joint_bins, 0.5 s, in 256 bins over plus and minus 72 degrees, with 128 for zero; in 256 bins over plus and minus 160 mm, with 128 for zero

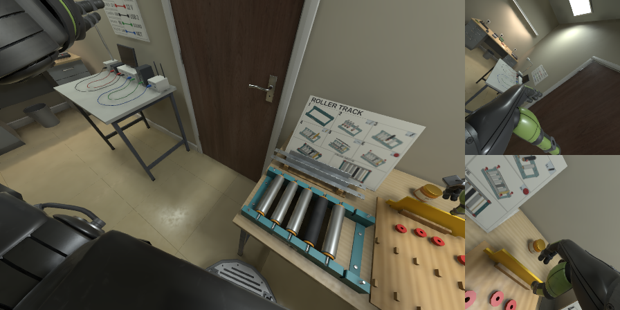R joints 88 71 -103 76 61 -47 29, 539 -573 143, -7 -25 -96, 97 -24 0, 44, tips 15 17 125, 24 76 125, 7 77 125, -10 40 66, -22 39 59. L joints -7 104 59 143 47 -97 165, 382 341 622, 99 -15 3, -14 -99 -2, 96, tips 15 12 123, 21 -106 124, 4 -106 125, -13 -107 122, -28 -104 102. Torso joints 459. Base. Head 20 48. Camera 96 26 625, 62 23 -75, 34 -94 0

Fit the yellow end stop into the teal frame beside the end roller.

124 127 128 126 126 132 131 91 128 132 128 128 124 128 128 124 128 128 128 128 128 128 128 128 128 128 128 128 128 128 255 128 128 128 128 128 128 128 128 128 128 128 128 128 128 128 128 128 128 128 128 128
